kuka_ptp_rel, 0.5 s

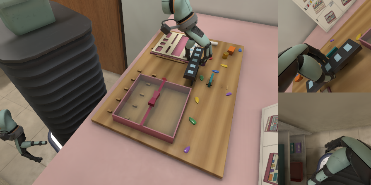R joints -28 13 -19 65 -143 2 -79, 136 -236 552, 67 57 -47, -5 -60 -80, 81, tips 13 -10 103, 18 89 104, 3 90 105. L joints 25 56 -36 112 50 -89 93, 466 306 883, 0 1 -100, -95 -30 0, 29, tips 14 -18 104, 17 -59 105, 4 -60 105. Torso joints 311. Base. Camera 661 -176 1255, -47 48 -74, 74 68 -2

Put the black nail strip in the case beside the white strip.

R: PTP_REL {A1 0.18, A2 0.06, A3 -0.18, A4 -0.34, A5 0.17, A6 -0.21, A7 0.12}
L: PTP_REL {A1 -18.82, A2 18.26, A3 7.13, A4 10.16, A5 -3.46, A6 16.13, A7 -0.18}
L: GRIP(13.6)
